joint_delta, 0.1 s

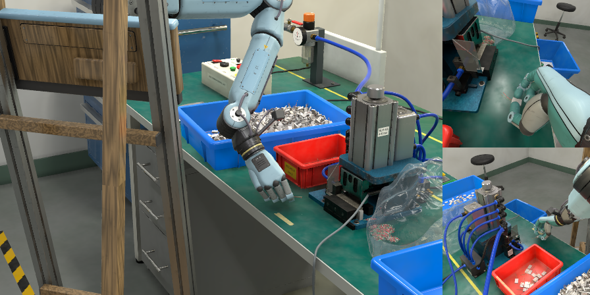R joints 37 89 -33 135 15 -53 115, 198 -477 20, 24 -42 -87, -87 -50 0, 2, tips 17 34 106, 19 57 108, 6 44 68, -10 41 60, -22 41 54. Torso joints 760. Camera -1398 -819 820, 88 29 -38, 30 -95 -1

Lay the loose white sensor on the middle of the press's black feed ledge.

R550502430496381411478499t500502499i500497499m500501499r500500500l500499500
